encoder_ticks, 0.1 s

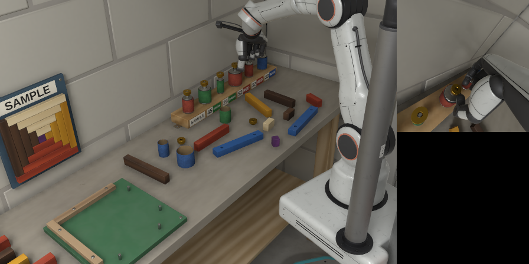R joints 7 17 97 -41 41 52, 724 -123 101, 11 10 -99, 68 -73 0, 16, tips 24 40 155, 24 93 157, 9 61 105, -14 57 94, -31 56 84. Torso joints 410. Base. Camera -517 894 832, 71 -46 -54, -57 -82 -5
2129,2243,3149,1580,2519,2640,16,24,40,155,24,93,157,9,61,105,-14,57,94,-31,56,84,410,0,0,2048

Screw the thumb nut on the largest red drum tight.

2126,2262,3123,1580,2530,2634,16,24,41,154,24,93,157,9,61,105,-14,57,93,-30,56,84,410,0,0,2048
